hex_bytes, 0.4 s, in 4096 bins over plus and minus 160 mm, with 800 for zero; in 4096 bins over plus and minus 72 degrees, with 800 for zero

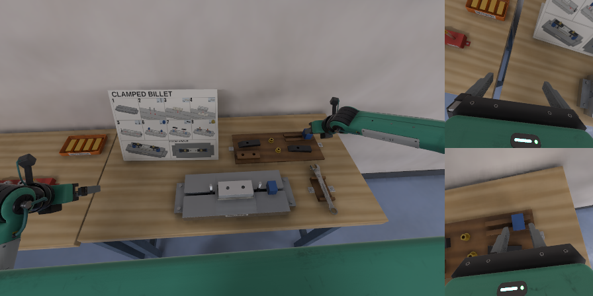R 406 615 573, -3 84 54, 100 0 6, 44. L -453 540 250, -7 86 51, 99 0 13, 110. Base. Head -4 52. Camera 1544, 0 79 61, 100 0 0

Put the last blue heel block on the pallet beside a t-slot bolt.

7FD7EC7FC8008008009A3800800800800800800000800800800800800
